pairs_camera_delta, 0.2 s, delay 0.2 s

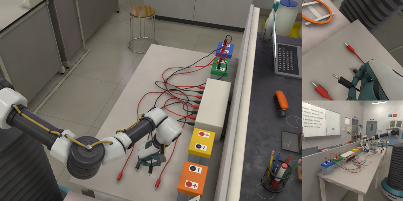R 3 259 1163, 21 72 66, -96 3 27, 0, tips 18 37 106, 19 54 107, 6 45 63, -10 43 56, -22 41 51. Base. Camera 1019, 0 -74 -67

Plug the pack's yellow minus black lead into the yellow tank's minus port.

position x=+43 y=-50 z=+27 rotation rx=+3.1 ry=+17.4 rz=-3.8 thumb thumb_x=+0 thumb_y=+4 thumb_z=-2 index index_x=+1 index_y=-4 index_z=-2 middle middle_x=+0 middle_y=+0 middle_z=+1 ring ring_x=+0 ring_y=+1 ring_z=+0 little little_x=+0 little_y=+0 little_z=+0 | base forward=+0 left=+0 turn_left=+0.0
